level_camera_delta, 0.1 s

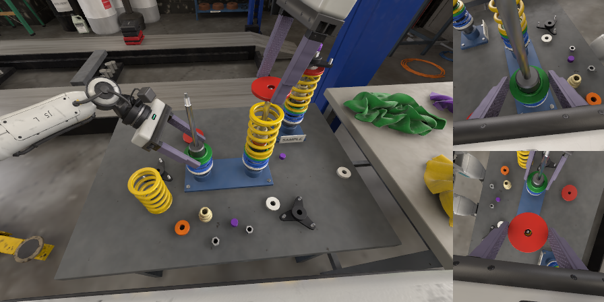R 92 214 343, -25 97 -5, -20 0 98, 83. L -84 418 327, 70 71 -5, -7 0 -100, 83. Base. Head -3 52. Camera 1284, 0 79 61, 100 0 0

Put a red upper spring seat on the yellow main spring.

R500519500500500500490 L500500500500500500491 B500500500
